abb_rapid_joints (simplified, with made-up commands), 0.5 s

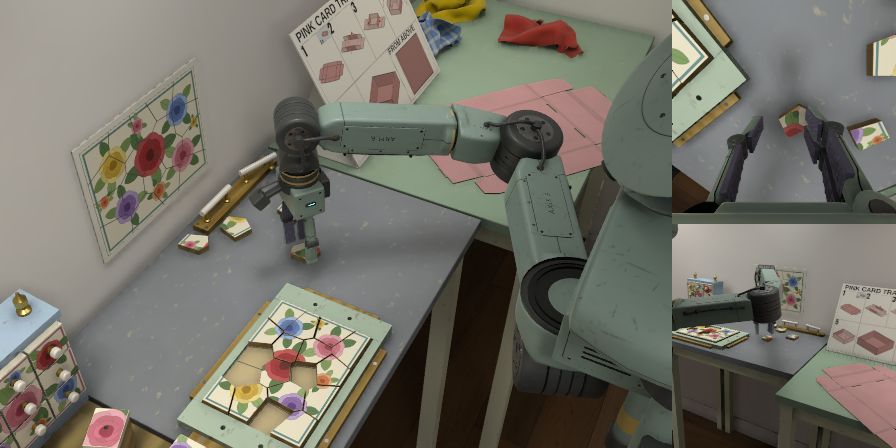R joints 69 98 -81 103 -80 98 -18, 695 -140 48, -1 0 -100, 81 -59 -1, 53. Torso joints 569. Base. Camera 176 680 976, 36 -65 -67, -88 -48 -1
MoveAbsJ [68.8,97.9,-80.5,103.1,-79.7,97.8,-18.1], v10, fine, tool0;
g_MoveTo 53.0;
Set_torso [568.6];
Set_base [0.0,0.0,0.0];

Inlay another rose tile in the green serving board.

MoveAbsJ [69.1,97.6,-81.2,101.5,-80.8,97.1,-18.6], v30, fine, tool0;
Set_base [-0.1,0.0,0.0];
